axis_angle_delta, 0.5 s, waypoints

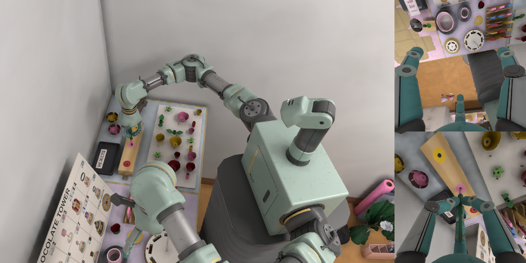R 443 -474 127, 0 0 -100, -18 98 0, 6, tips 0 -10 147, 9 6 147, -11 6 147. L 446 99 459, 0 0 -100, 0 -100 0, 142, tips 0 82 147, 71 -41 147, -71 -41 147. Base. Camera 506 425 1291, -23 -58 -78, -96 24 11

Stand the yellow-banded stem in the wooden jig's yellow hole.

right position: 0.0 0.0 0.0; gripper: 2.1; thumb: 0.0 -0.8 0.0; index: 0.7 0.4 0.0; middle: -0.5 0.3 0.0
left position: 0.0 0.0 0.0
base: 0.0 0.0 0.0
